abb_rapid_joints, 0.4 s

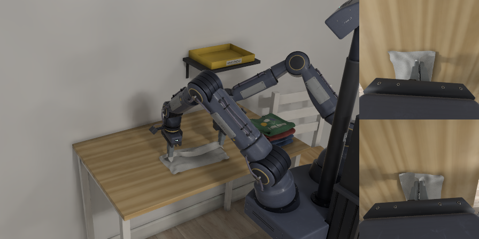R joints -26 58 12 80 -37 56 -26, 493 75 54, 9 0 -100, -99 11 -9, 2. L joints 15 37 4 90 -29 47 -90, 525 320 50, 9 0 -100, 99 -11 9, 2. Torso joints 436. Base. Camera -737 1049 985, 75 -46 -47, -51 -86 2
T_ROB_R: MoveAbsJ [-26.2,57.8,12.3,80.5,-37.2,55.6,-26.1], vmax, fine, tool0;
T_ROB_R: g_MoveTo 2.0;
T_ROB_L: MoveAbsJ [14.8,36.8,4.1,90.1,-29.3,47.0,-90.2], vmax, fine, tool0;
T_ROB_L: g_MoveTo 2.3;
Set_torso [436.3];
Set_base [0.0,0.0,0.0];

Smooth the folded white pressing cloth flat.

T_ROB_R: MoveAbsJ [-26.3,59.3,12.1,82.7,-36.7,53.8,-24.4], vmax, fine, tool0;
T_ROB_R: g_MoveTo 0.0;
T_ROB_L: MoveAbsJ [15.1,38.0,3.3,91.2,-30.0,46.8,-89.9], vmax, fine, tool0;
T_ROB_L: g_MoveTo 0.0;
